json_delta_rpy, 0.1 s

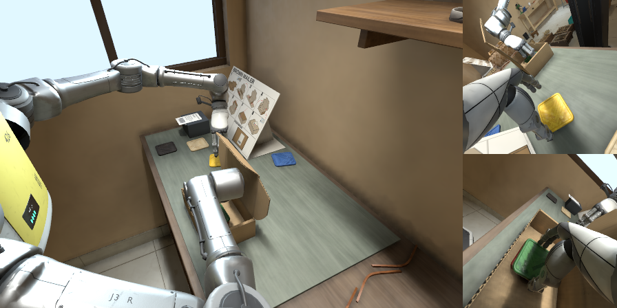R 521 23 42, 0 1 -100, 0 100 1, 83, tips 10 0 134, 26 100 135, 7 100 135, -11 47 60. L 667 320 82, -1 -2 -100, 39 92 -2, 96, tips 9 5 134, 26 -107 135, 7 -107 136, -11 -44 71. Base. Camera 362 -557 690, 31 76 -58, 91 -42 -6

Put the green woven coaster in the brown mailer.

{"right": {"position": {"x": 0.3, "y": -0.1, "z": -2.0}, "grip": 0.66}}
